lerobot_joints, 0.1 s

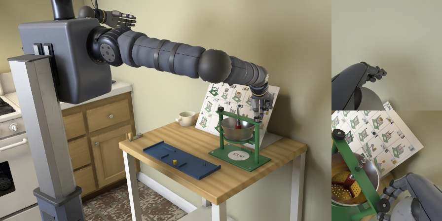R joints 15 81 -33 88 90 -36 -14, 494 -517 209, -1 0 -100, 98 21 -1, 19, tips 14 30 124, 24 65 125, 6 63 124, -10 40 60, -21 40 54. L joints 56 38 -27 139 32 -91 133, 516 114 610, 59 -79 -19, -77 -62 16, 96, tips 15 12 123, 21 -106 124, 4 -106 125, -13 -107 122, -28 -104 102. Torso joints 917. Base. Camera -670 -989 693, 74 59 -33, 60 -80 -8
{"right_j1.pos": 14.6, "right_j2.pos": 81.3, "right_j3.pos": -32.7, "right_j4.pos": 88.5, "right_j5.pos": 90.4, "right_j6.pos": -36.1, "right_j7.pos": -14.1, "right_grip.pos": 20, "right_thumb_x.pos": 14.2, "right_thumb_y.pos": 30.2, "right_thumb_z.pos": 123.9, "right_index_x.pos": 24.0, "right_index_y.pos": 64.8, "right_index_z.pos": 125.3, "right_middle_x.pos": 6.2, "right_middle_y.pos": 63.2, "right_middle_z.pos": 124.5, "right_ring_x.pos": -9.8, "right_ring_y.pos": 40.3, "right_ring_z.pos": 59.5, "right_little_x.pos": -21.0, "right_little_y.pos": 40.0, "right_little_z.pos": 53.9, "left_j1.pos": 56.3, "left_j2.pos": 37.5, "left_j3.pos": -27.4, "left_j4.pos": 138.6, "left_j5.pos": 32.1, "left_j6.pos": -90.5, "left_j7.pos": 133.4, "left_grip.pos": 100, "left_thumb_x.pos": 15.0, "left_thumb_y.pos": 12.0, "left_thumb_z.pos": 123.1, "left_index_x.pos": 21.1, "left_index_y.pos": -105.7, "left_index_z.pos": 124.2, "left_middle_x.pos": 4.0, "left_middle_y.pos": -106.2, "left_middle_z.pos": 125.3, "left_ring_x.pos": -12.6, "left_ring_y.pos": -106.9, "left_ring_z.pos": 121.5, "left_little_x.pos": -28.2, "left_little_y.pos": -104.4, "left_little_z.pos": 102.2, "t1.pos": 917.5, "forward.pos": 0.0, "left.pos": 0.0, "turn_left.pos": 0.0}

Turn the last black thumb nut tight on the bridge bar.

{"right_j1.pos": 14.3, "right_j2.pos": 82.9, "right_j3.pos": -34.4, "right_j4.pos": 94.5, "right_j5.pos": 69.4, "right_j6.pos": -35.3, "right_j7.pos": 18.5, "right_grip.pos": 4, "right_thumb_x.pos": 17.5, "right_thumb_y.pos": 47.9, "right_thumb_z.pos": 117.8, "right_index_x.pos": 22.3, "right_index_y.pos": 54.4, "right_index_z.pos": 122.2, "right_middle_x.pos": 6.0, "right_middle_y.pos": 56.3, "right_middle_z.pos": 121.8, "right_ring_x.pos": -9.8, "right_ring_y.pos": 41.3, "right_ring_z.pos": 57.1, "right_little_x.pos": -21.1, "right_little_y.pos": 40.7, "right_little_z.pos": 52.4, "left_j1.pos": 56.2, "left_j2.pos": 37.7, "left_j3.pos": -27.2, "left_j4.pos": 138.7, "left_j5.pos": 32.2, "left_j6.pos": -90.5, "left_j7.pos": 133.4, "left_grip.pos": 100, "left_thumb_x.pos": 15.0, "left_thumb_y.pos": 12.0, "left_thumb_z.pos": 123.1, "left_index_x.pos": 21.1, "left_index_y.pos": -105.6, "left_index_z.pos": 124.2, "left_middle_x.pos": 4.0, "left_middle_y.pos": -106.2, "left_middle_z.pos": 125.3, "left_ring_x.pos": -12.6, "left_ring_y.pos": -106.9, "left_ring_z.pos": 121.5, "left_little_x.pos": -28.2, "left_little_y.pos": -104.4, "left_little_z.pos": 102.2, "t1.pos": 917.5, "forward.pos": 0.0, "left.pos": 0.0, "turn_left.pos": 0.0}
